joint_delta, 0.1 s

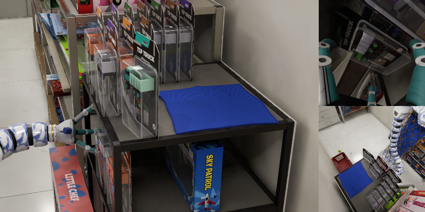R joints -80 7 4 16 -84 -28 -84, 603 298 675, 99 -11 0, 0 0 -100, 142, tips 0 -94 140, 81 47 140, -81 47 140. Torso joints 427. Camera 344 -1243 1472, 26 87 -41, 96 -29 1

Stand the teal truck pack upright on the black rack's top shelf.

R515529505466508493548500t500499499i502501499m498501499
